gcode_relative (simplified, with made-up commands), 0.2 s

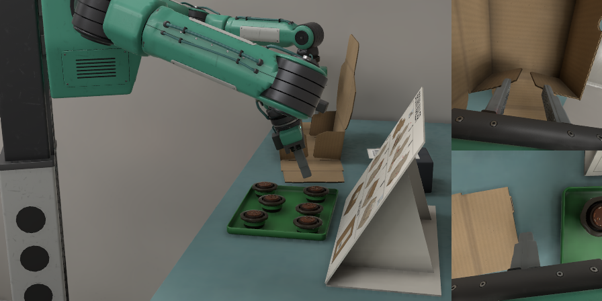R 518 -111 914, 34 -7 -94, -24 -97 -1, 0. L 630 272 970, -1 0 -100, -95 32 1, 49. Base. Camera 37 -1740 1475, 17 94 -29, 98 -18 -2

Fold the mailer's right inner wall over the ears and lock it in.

T2 G91 G1 X0.1 Y0.4 Z-0.1 A0.0 B0.0 C0.0 S51.1
